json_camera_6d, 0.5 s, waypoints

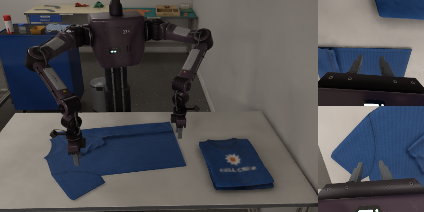R -372 246 1290, -1 87 50, -10 -50 86, 42. L 105 144 1481, -1 86 51, 10 51 -86, 44. Base. Camera 1753, 1 -87 -50
{"right": {"position": [-0.372, 0.246, 1.290], "rotation": [-0.995, 0.037, -0.092, -0.098, -0.500, 0.860], "gripper": 0.042}, "left": {"position": [0.105, 0.144, 1.481], "rotation": [0.995, -0.043, 0.091, 0.101, 0.506, -0.857], "gripper": 0.044}, "base": [0.000, 0.000, 0.000]}

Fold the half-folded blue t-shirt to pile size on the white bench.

{"right": {"position": [-0.372, 0.242, 1.292], "rotation": [-0.995, 0.036, -0.092, -0.098, -0.498, 0.862], "gripper": 0.042}, "left": {"position": [0.104, 0.140, 1.483], "rotation": [0.995, -0.043, 0.092, 0.101, 0.503, -0.858], "gripper": 0.044}, "base": [0.029, -0.008, 0.073]}
